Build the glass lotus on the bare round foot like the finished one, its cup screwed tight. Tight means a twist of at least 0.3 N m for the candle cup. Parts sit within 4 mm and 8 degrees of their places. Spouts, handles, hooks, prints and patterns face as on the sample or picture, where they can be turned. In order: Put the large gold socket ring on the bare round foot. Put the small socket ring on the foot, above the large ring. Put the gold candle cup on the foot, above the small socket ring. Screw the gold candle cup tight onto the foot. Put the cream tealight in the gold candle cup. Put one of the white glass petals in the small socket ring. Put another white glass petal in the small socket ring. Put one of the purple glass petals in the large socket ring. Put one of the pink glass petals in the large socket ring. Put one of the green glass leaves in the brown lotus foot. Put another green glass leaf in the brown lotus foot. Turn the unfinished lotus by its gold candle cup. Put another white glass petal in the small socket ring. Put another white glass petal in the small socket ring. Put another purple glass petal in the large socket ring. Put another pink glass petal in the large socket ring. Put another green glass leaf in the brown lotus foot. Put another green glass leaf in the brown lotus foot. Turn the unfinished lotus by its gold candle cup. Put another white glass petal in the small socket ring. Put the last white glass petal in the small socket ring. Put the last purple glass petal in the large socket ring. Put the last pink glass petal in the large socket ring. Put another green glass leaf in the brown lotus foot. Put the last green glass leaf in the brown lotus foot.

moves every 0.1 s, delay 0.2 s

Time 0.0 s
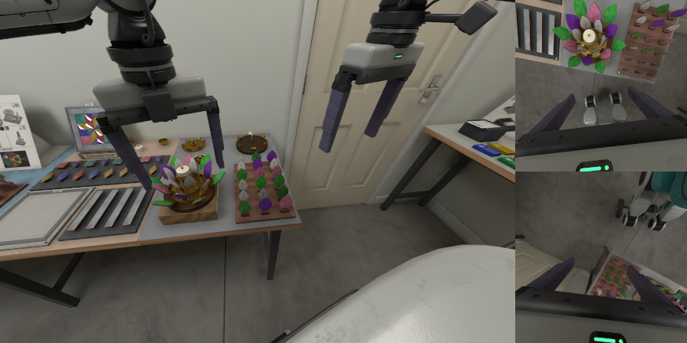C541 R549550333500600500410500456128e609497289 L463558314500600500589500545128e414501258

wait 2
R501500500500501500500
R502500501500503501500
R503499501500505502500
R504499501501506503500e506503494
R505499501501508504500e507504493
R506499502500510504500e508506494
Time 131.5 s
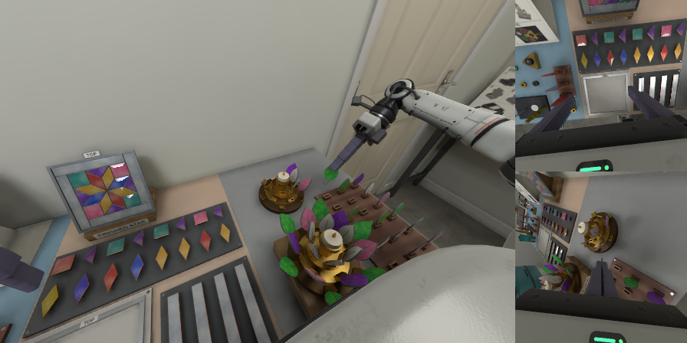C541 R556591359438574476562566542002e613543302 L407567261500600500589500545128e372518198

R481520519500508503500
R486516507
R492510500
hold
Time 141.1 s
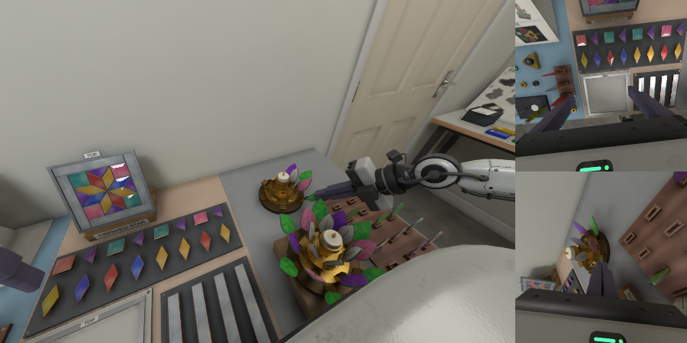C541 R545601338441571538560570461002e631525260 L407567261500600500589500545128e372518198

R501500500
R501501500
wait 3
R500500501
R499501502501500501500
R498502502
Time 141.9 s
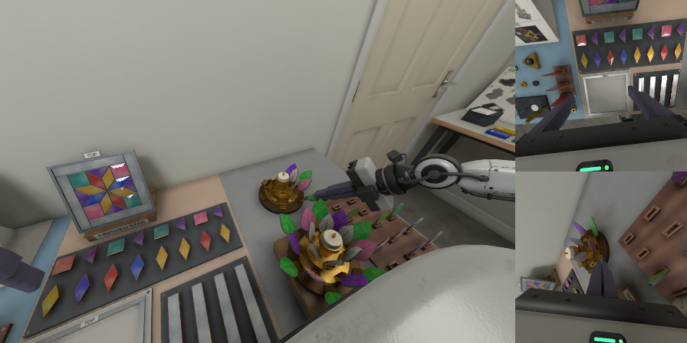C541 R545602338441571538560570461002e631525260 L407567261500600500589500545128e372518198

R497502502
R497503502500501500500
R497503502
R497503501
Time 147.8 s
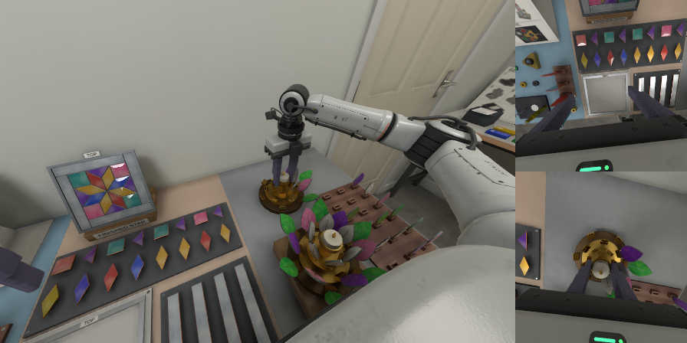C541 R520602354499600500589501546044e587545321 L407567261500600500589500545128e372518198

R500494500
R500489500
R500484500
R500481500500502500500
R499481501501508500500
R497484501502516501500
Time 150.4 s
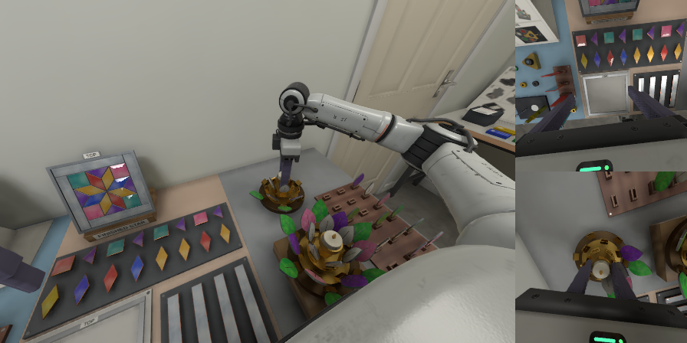C541 R520602354500600500496500400044e587547320 L407567261500600500589500545128e372518197

hold
hold
R500491499
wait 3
R500490499
hold
hold
R500490499500500500500
hold
hold
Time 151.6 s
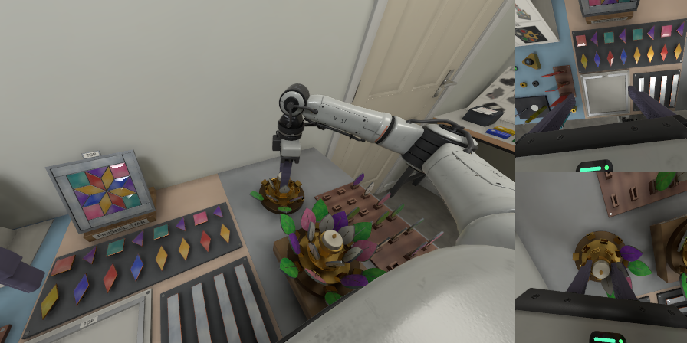C541 R521602354500600500496500400044e587547320 L407567261500600500589500545128e372518197

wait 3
R500499499500500500510
R499499499500500500507
hold
R501501498
R502500499
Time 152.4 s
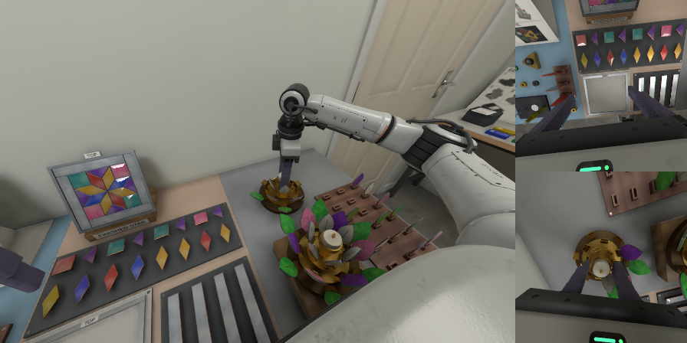C541 R520601354499600500496500400054e587547321 L407567261500600500589500545128e372518198

R501492499500501500500
R500483500
R500475500
R503473498499498500469
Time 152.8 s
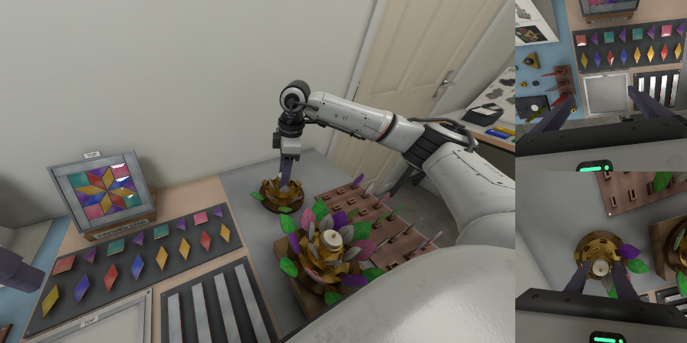C541 R520596354499600500495500400051e587546321 L407567261500600500589500545128e372518198

R508477494500493500500
R515485490500484499500e515486494
R520491486500473499500e521488490
R522495484499464500500e523493488
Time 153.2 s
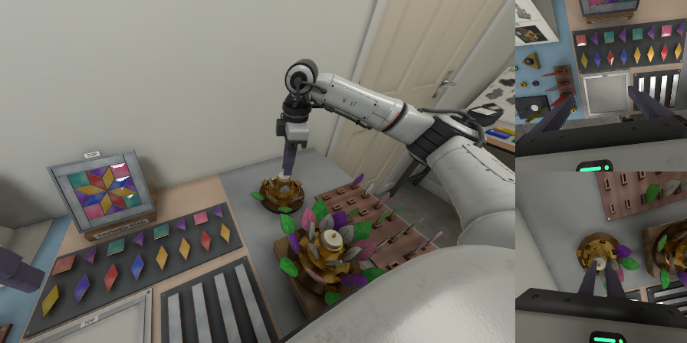C541 R525587351500600500513500401020e589541320 L407567261500600500589500545128e372518198

R522498484499458500500
R522499485500456500500
R522500485500455500500
R522501484500455500500
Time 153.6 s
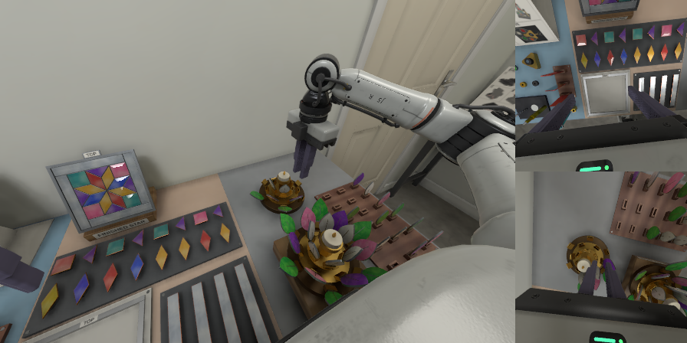C541 R533586345500600500562500422020e599539315 L407567261500600500589500545128e372518198

R521502484499455500500
R521502485499455499500
R522502485500455499500
R522502485500455500500
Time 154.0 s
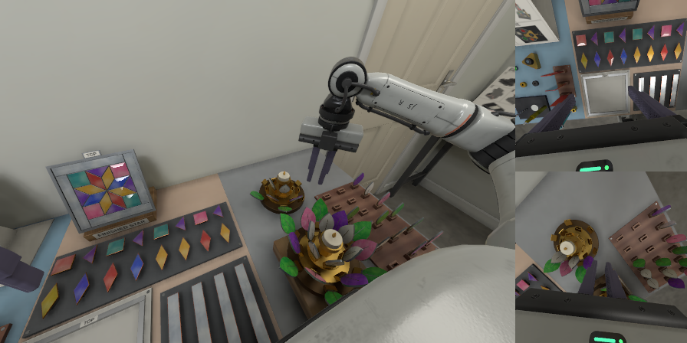C541 R543587338500600500598500478020e608539307 L407567261500600500589500545128e372518198

R522503485500454500500
R521503485500454500500
R521503485499455500500
R522504485499455500500
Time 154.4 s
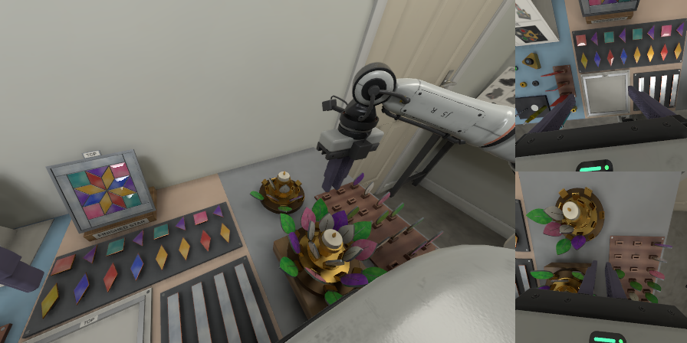C541 R552588332500600501589500545020e617538297 L407567261500600500589500545128e372518198

R522505485500455500500
R521505485500455500500
R521505485500455500500
R521506485500455500500
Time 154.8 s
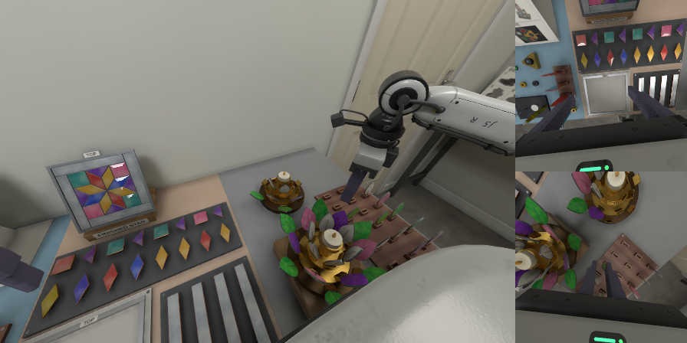C541 R562590325500600500542500591020e625535285 L407567261500600500589500545128e372518198

R521508485500455500500
R521510485499460499500
R520514485499468499500e509495470
R516520489500478500500e505496476
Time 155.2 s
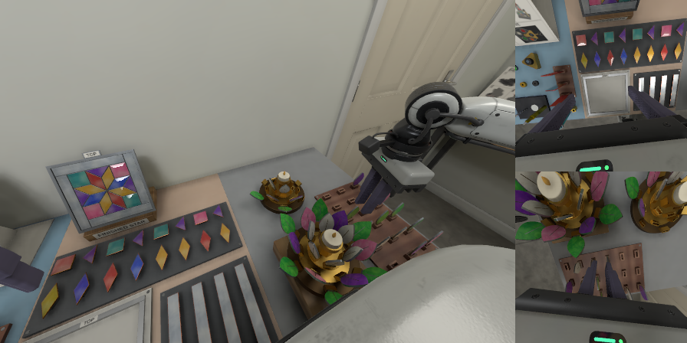C541 R571594318500600500479500598020e630531272 L407567261500600500589500545128e372518198

R509524494500489500500e502497488
R503524498e500499499
R500521500
R500514500
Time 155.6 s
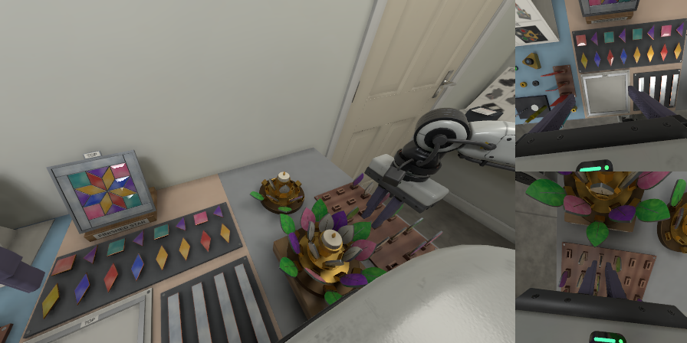C541 R575605315500600500459500591020e631530265 L407567261500600500589500545128e372518198

R500506500
hold
R500500500
hold
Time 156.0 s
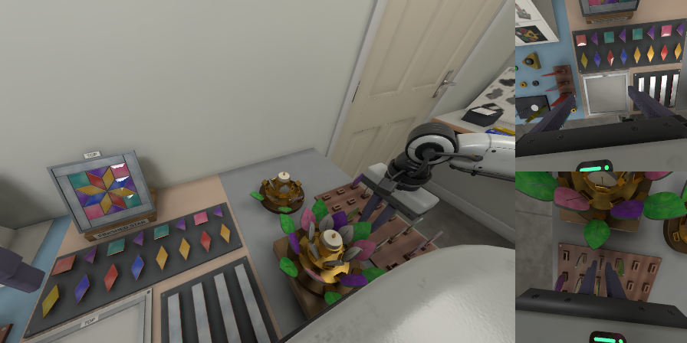C541 R575607315500600500459500591020e631530266 L407567261500600500589500545128e372518198

R500500500500500500480
hold
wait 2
R500496500
R500488500
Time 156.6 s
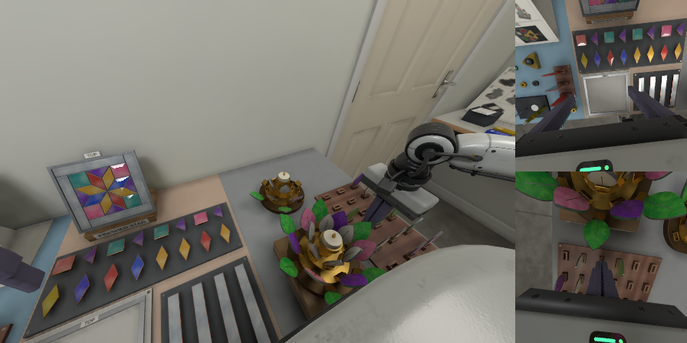C541 R575608315500600500459500591002e631530266 L407567261500600500589500545128e372518198

R498479501500502500500
R493472502499507500500
R486471506498513499500
R478476512496520499500
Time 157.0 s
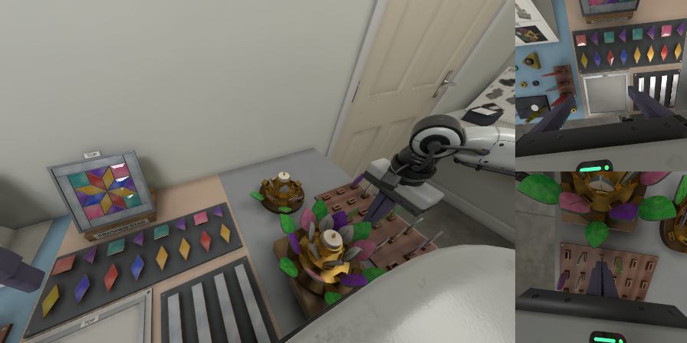C541 R575601316500600500462500592002e631531267 L407567261500600500589500545128e372518198

R471483519495527499500
R467488528494532500500
R466491535494536500500
R466492539494538501500
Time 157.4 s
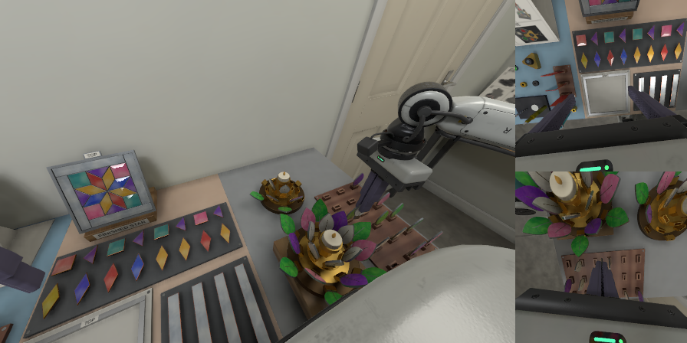C541 R564591322500600494495506600002e624536287 L407567261500600500589500545128e372518198

R466493542495538502500
R466494543495538503500
R467496544496538504500e473504527
R467498544497538504500e476499522
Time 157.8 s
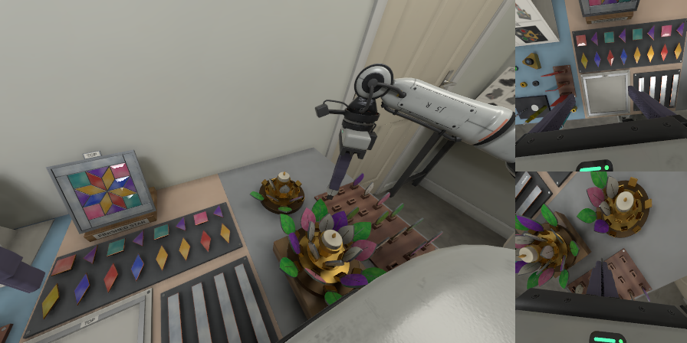C541 R549588339492599485548517586002e610541306 L407567261500600500589500545128e372518198

R470503540498532504500e478501518
R475509531499522503500
R482514520500513502500
R490515510
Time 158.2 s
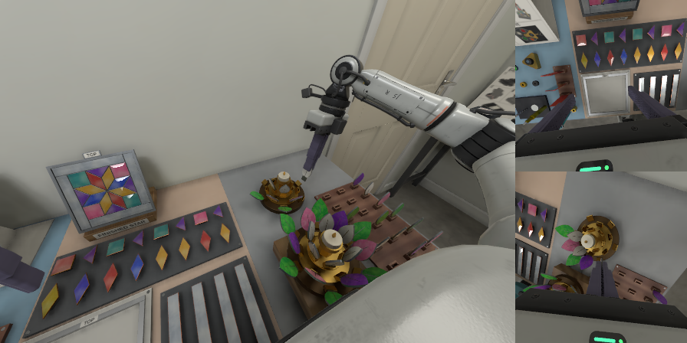C541 R536588356479597485582525551002e599541315 L407567261500600500589500545128e372518198

R495512503
R498506500
hold
R501500500
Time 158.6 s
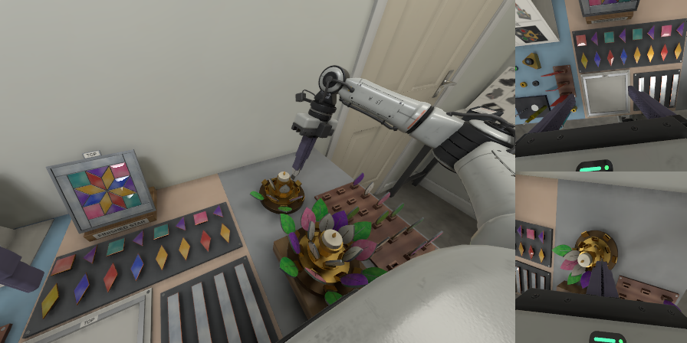C541 R531593360477597487586526545002e598543315 L407567261500600500589500545128e372518198

hold
hold
R500502499
R500503499
R500504499
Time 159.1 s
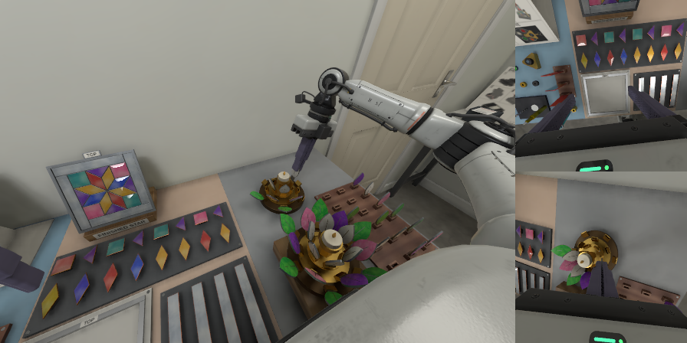C541 R531594360477597488586526545002e598543315 L407567261500600500589500545128e372518198

R499505500
R499505500
R499505499
R499504499
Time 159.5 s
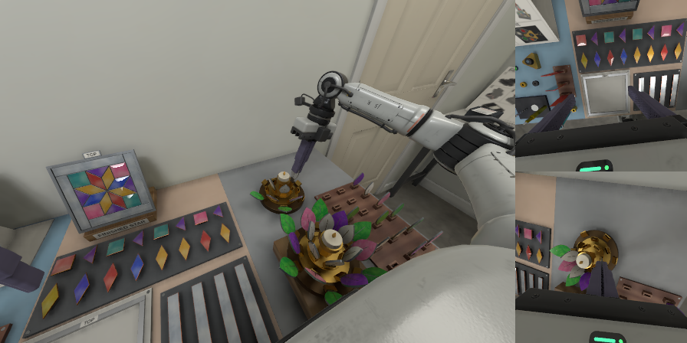C541 R531596360477597488586526545002e598544315 L407567261500600500589500545128e372518198

R499504499
R499504499
R499505499
R499505499
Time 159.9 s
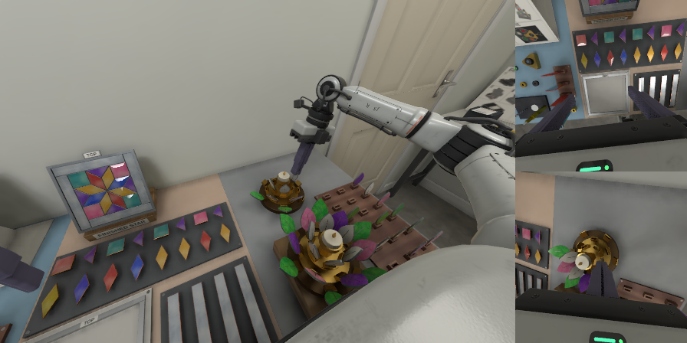C541 R531598359477597488586526545002e598544315 L407567261500600500589500545128e372518198

hold
R500502500
R500502500500500500500
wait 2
R500500500
hold
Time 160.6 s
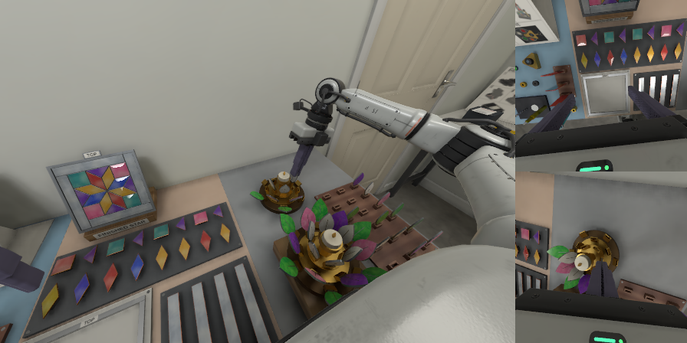C541 R530598359477597488586526545002e598545315 L407567261500600500589500545128e372518198

hold
hold
R500500500500500500513
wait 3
R500498501
R502492501
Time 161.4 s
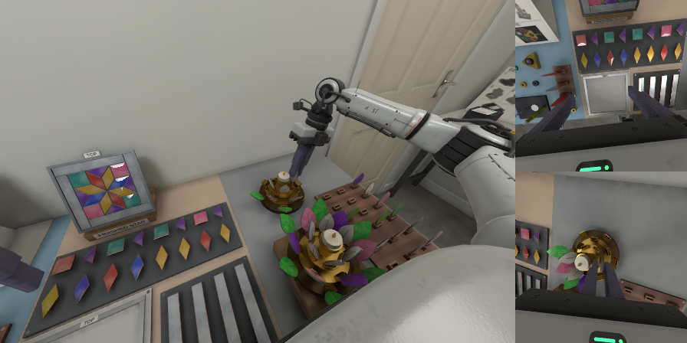C541 R530598359477597488586526545015e598545315 L407567261500600500589500545128e372518198

R504484501
R507478502
R513477502500497499505
R524482499501490498500
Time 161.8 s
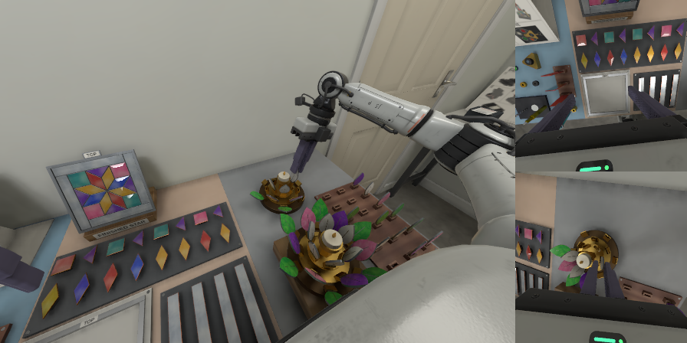C541 R532592360477597488586526545015e599543315 L407567261500600500589500545128e372518198

R535488496502482497500
R546494494503471496500
R554499492505462496500
R557503492506459496500
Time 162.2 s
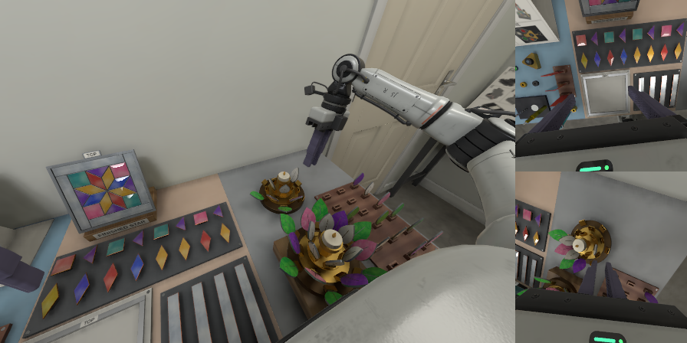C541 R547587359485598486571521567020e603540312 L407567261500600500589500545128e372518198

R557505491506458496500
R555507492506458497500
R554509493507458498500
R553512493507459499500
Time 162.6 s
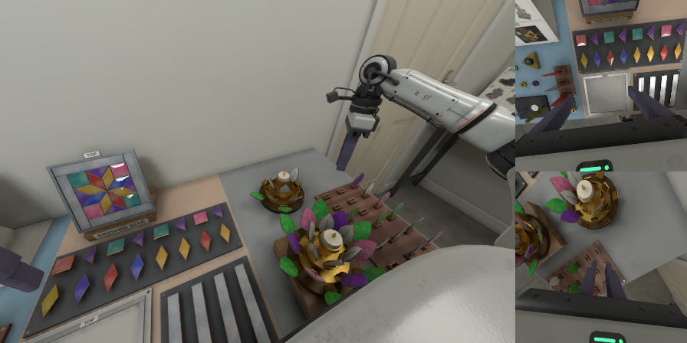C541 R571589355497599490519510598020e614539301 L407567261500600500589500545128e372518198

R549514493506462500500
R539517494504472501500
R527521496503483501500
R514525498501492500500
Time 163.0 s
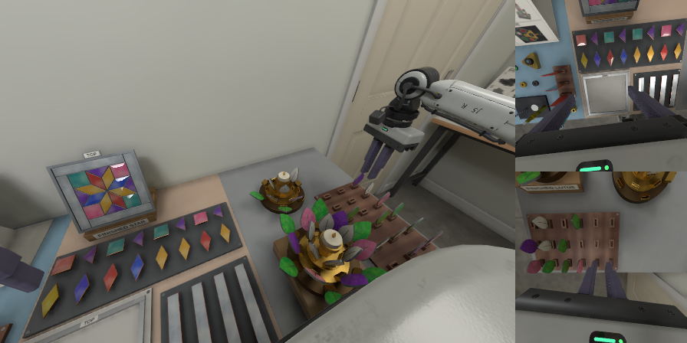C541 R592595352500600499467501594020e624535286 L407567261500600500589500545128e372518198

R505525500500497500500
R501522500
R500516500
R500508500
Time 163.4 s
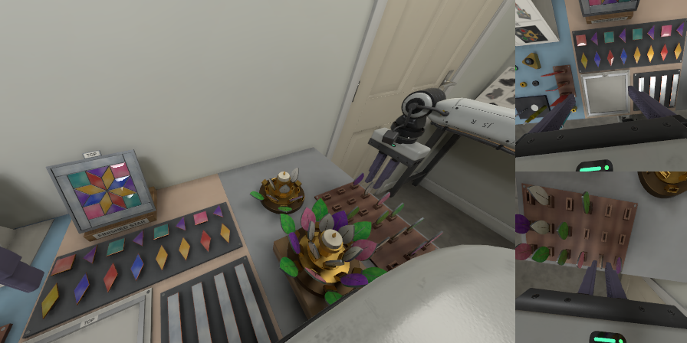C541 R596605352500600500459500591020e626534283 L407567261500600500589500545128e372518198

hold
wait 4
R499499500
hold
hold
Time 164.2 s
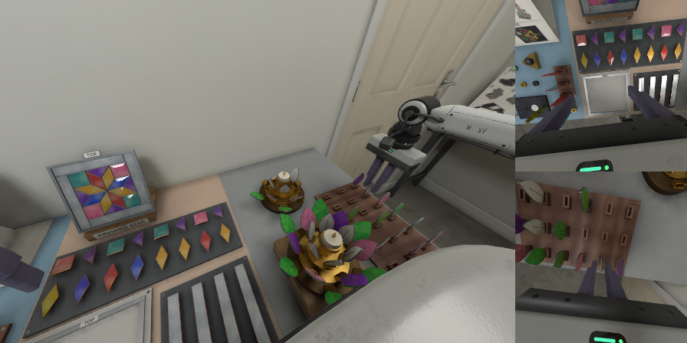C541 R596607352500600500460500591020e626535283 L407567261500600500589500545128e372518198

R500500500500500500480
hold
hold
hold
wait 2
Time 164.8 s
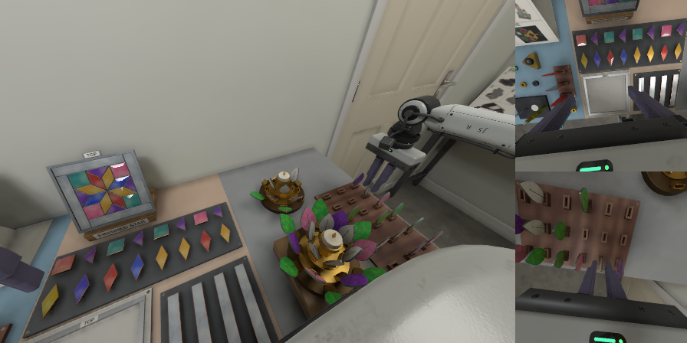C541 R595607352500600500460500591002e626535283 L407567261500600500589500545128e372518198

hold
R499494500
R499486500
R494481499500505500500
R486479498499511499500
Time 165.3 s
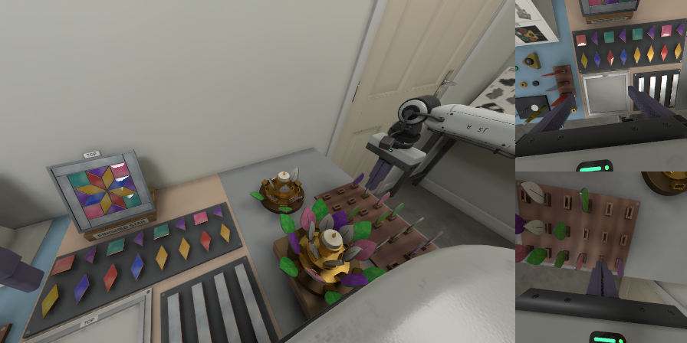C541 R595604351500600500460500591002e626534283 L407567261500600500589500545128e372518198

R478480497498521499500
R472483497497533500500
R468487496496540500500
R466489495495543501500
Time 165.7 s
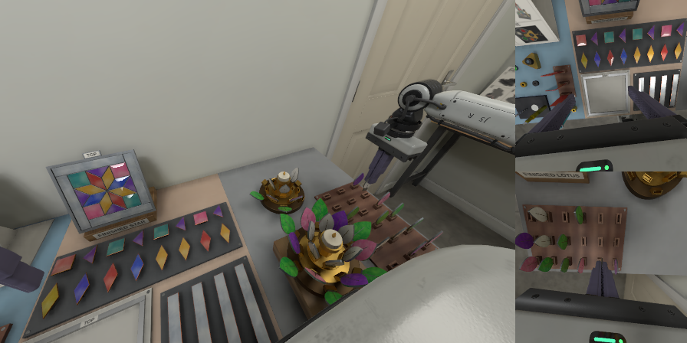C541 R588596351501600498483502598002e624536287 L407567261500600500589500545128e372518198

R465491495495544501500
R465492495495545502500
R465492496496545503500
R465493496497544504500e496499507
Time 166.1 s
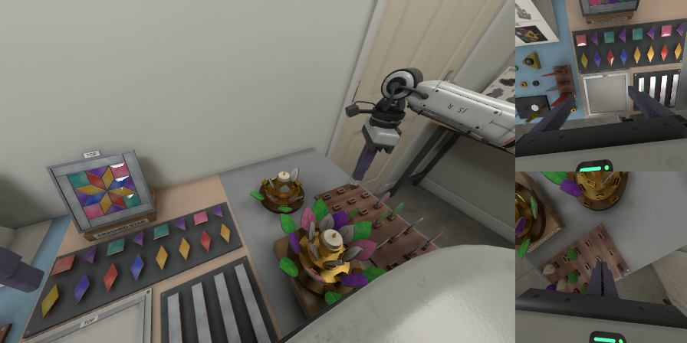C541 R573592349496600492545509589002e619538295 L407567261500600500589500545128e372518198

R464494497498544504500e497498506
R464494498498544504500e497499505
R464495499498544505500e498500504
R465496499499544505500e498500504
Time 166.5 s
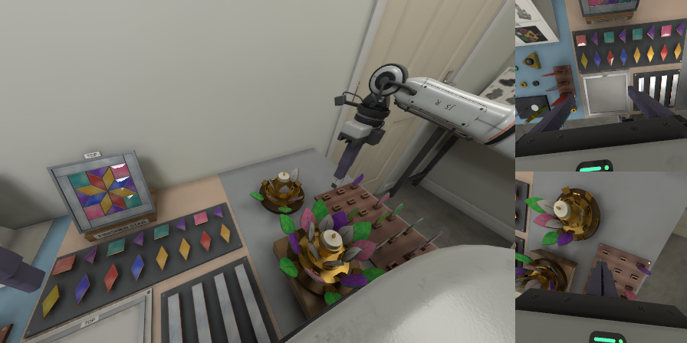C541 R558589347486599494590515542002e617539298 L407567261500600500589500545128e372518198

R465497499500543505500e497500504
R466499500501542504500
R468503501501536504500
R470508501501527503500
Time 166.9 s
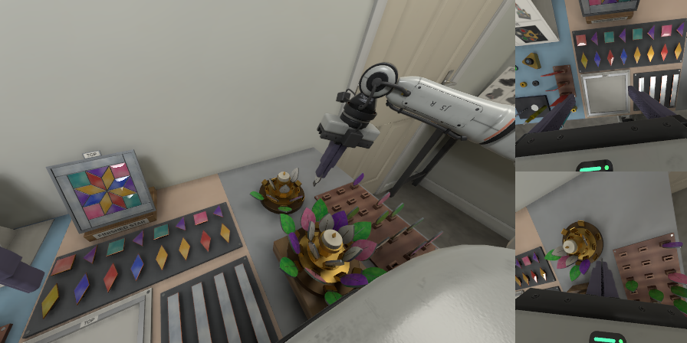C541 R543587347479598505595522480002e615539300 L407567261500600500589500545128e372518198

R478511502501516502500
R488513502500507501500
R496510501
hold
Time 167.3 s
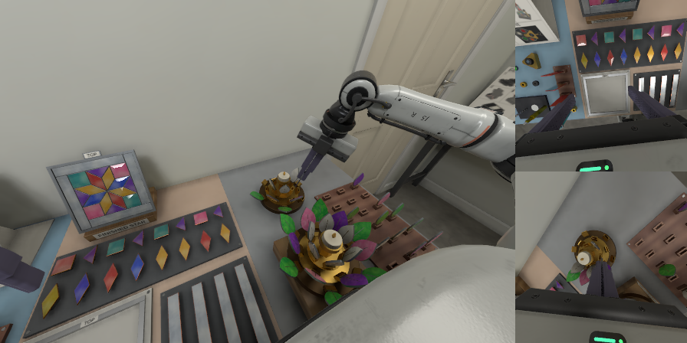C541 R531591347478597514582526449002e611541304 L407567261500600500589500545128e372518198

R500501500
hold
hold
R500501501
R500502501
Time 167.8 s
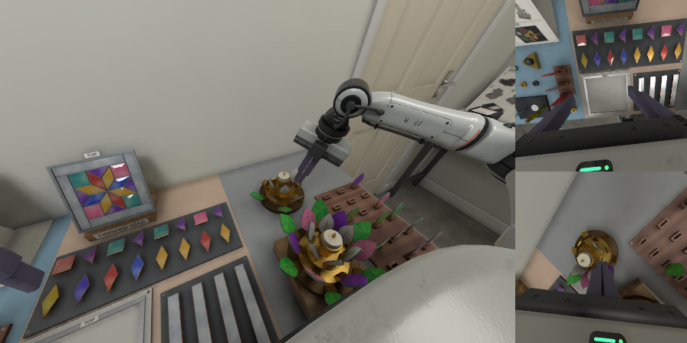C541 R531593347478597514582526449002e611541304 L407567261500600500589500545128e372518198

R500503501500501500500
R500504501
R499505500
R499505500
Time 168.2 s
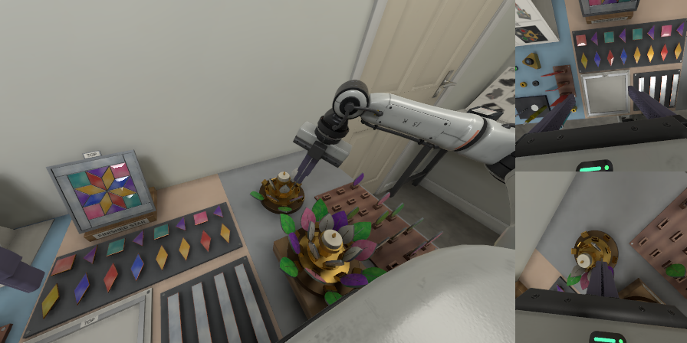C541 R531594348478597514581526448002e611541304 L407567261500600500589500545128e372518198

R499505501
R499504501
R499504501
R499505501
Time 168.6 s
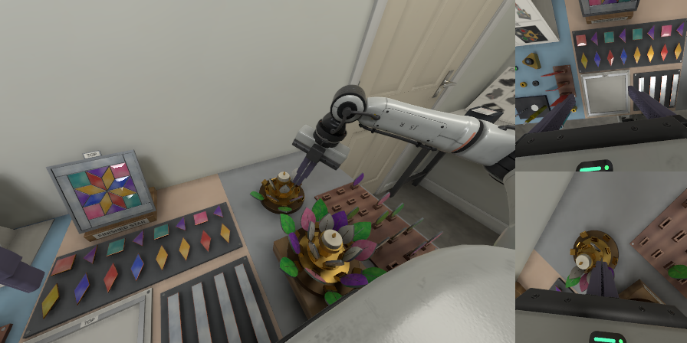C541 R530597348478597514581526448002e611542304 L407567261500600500589500545128e372518198

R499505501
R499505500
R499503500
hold
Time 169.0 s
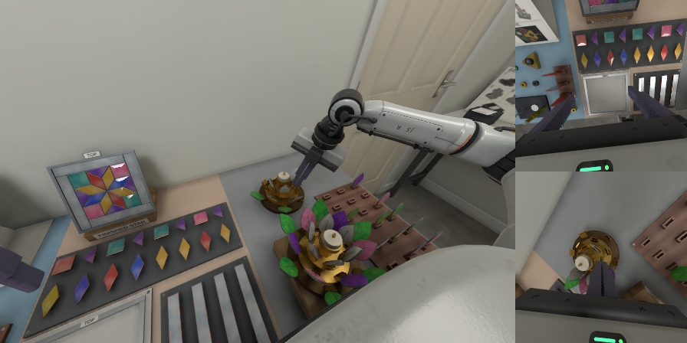C541 R530598349478597514581526448002e611542305 L407567261500600500589500545128e372518198

hold
R500500500
hold
hold
hold
R500500500500500500515
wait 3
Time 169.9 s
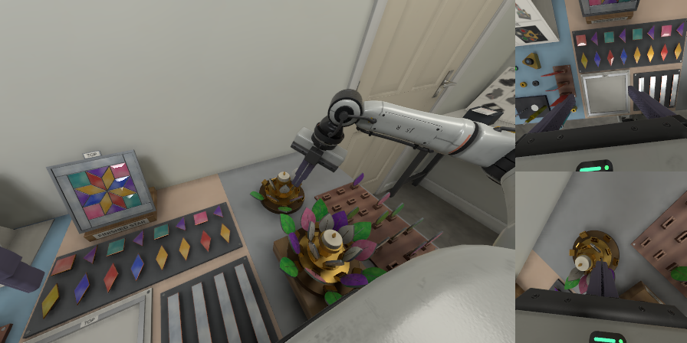C541 R530598349478597514581526448002e611542305 L407567261500600500589500545128e372518198

hold
hold
R500499500
R501494499
R503487498
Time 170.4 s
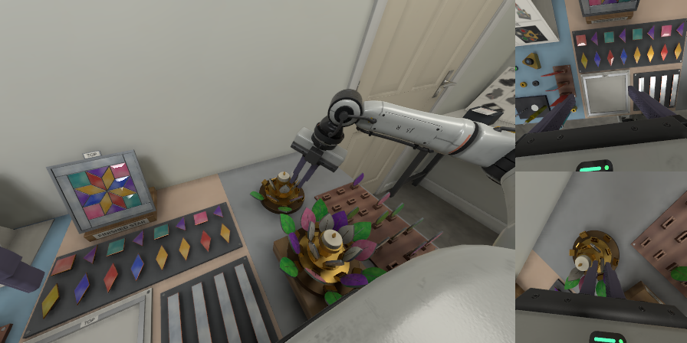C541 R530598349478597514581526448017e611542305 L407567261500600500589500545128e372518198

R506480497500499500500
R508477497501497499503
R516481500500490498500
R524486503500481498500
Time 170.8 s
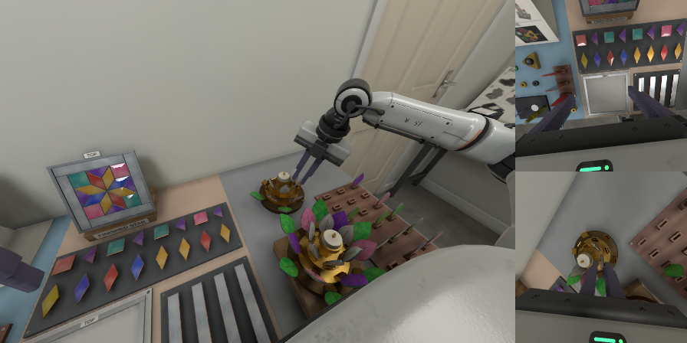C541 R532591347479597514582526450017e612540304 L407567261500600500589500545128e372518198

R530492506501471497500
R531496507501463496500
R532499507502459495500
R532500508503457495500
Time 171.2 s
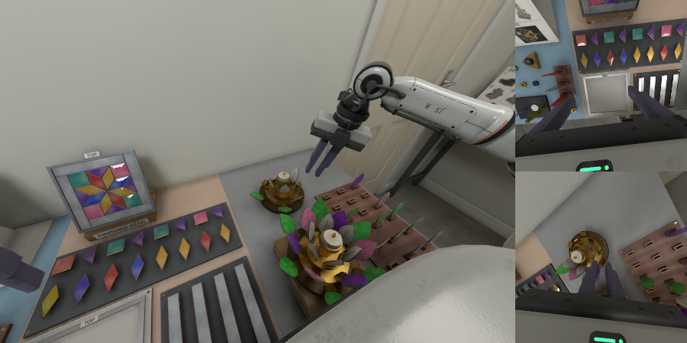C541 R544586350479598506597522487020e615539300 L407567261500600500589500545128e372518198

R533501509504457496500
R533502510505457497500
R533503510505456497500
R533504510506456498500
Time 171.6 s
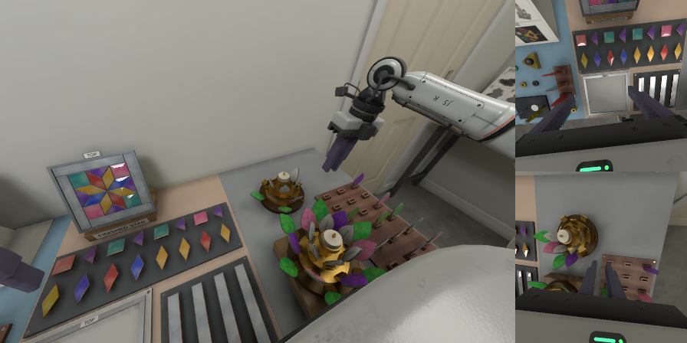C541 R558587353482598499586516548020e617539298 L407567261500600500589500545128e372518198

R532505510506456499500
R532504510506456500500
R532505510505456501500
R531506510505457501500
